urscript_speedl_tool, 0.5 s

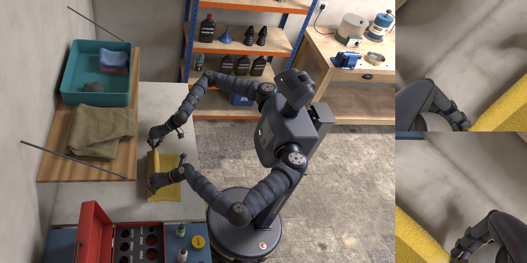R -58 1301 1071, -13 99 -4, -95 -14 -28, 0, tips 16 40 125, 21 55 126, 4 54 126, -12 48 122, -28 49 109. L -30 1301 819, -14 99 1, 99 14 -6, 0, tips 11 -39 124, 18 -52 126, 4 -49 124, -12 -47 122, -28 -49 109. Base. Camera 2204, 10 73 68, 99 -13 0

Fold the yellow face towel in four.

speedl(in_tool([0.008, -0.067, 0.028, 0.14, -0.01, 0.00]), a=5) # right
rq_move(255) # right
set_thumb([0.000, 0.000, 0.000]) # right
set_index([0.000, 0.000, 0.000]) # right
set_middle([0.000, 0.000, 0.000]) # right
set_ring([0.000, 0.000, 0.000]) # right
set_little([0.000, 0.000, 0.000]) # right
speedl(in_tool([0.014, 0.068, 0.029, -0.13, 0.01, 0.00]), a=5) # left
rq_move(254) # left
set_thumb([0.000, 0.000, 0.000]) # left
set_index([0.000, 0.000, 0.000]) # left
set_middle([0.000, 0.000, 0.000]) # left
set_ring([0.000, 0.000, 0.000]) # left
set_little([0.000, 0.000, 0.000]) # left
set_base([0.000, 0.000, 0.000])
